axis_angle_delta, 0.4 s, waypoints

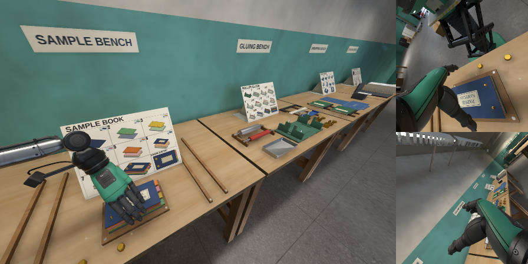R 202 -319 1459, 90 44 8, 41 -89 20, 96, tips 15 -12 123, 21 106 124, 4 106 125, -13 107 122, -28 104 102. L 410 204 926, 28 -2 -96, 71 67 20, 96, tips 13 24 117, 24 -129 111, 4 -136 116, -15 -130 111, -28 -111 98. Base. Camera 139 -9 1336, 85 -9 -53, -10 -100 1

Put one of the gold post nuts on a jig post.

right position: 0.0 0.0 0.0
left position: -0.6 0.1 0.3; rotation: -0.26 -0.56 0.79 3.3; thumb: -0.1 0.0 0.0; middle: 0.0 0.1 0.0; ring: 0.0 0.0 0.0; little: 0.0 0.0 0.0
base: 0.0 0.0 0.0
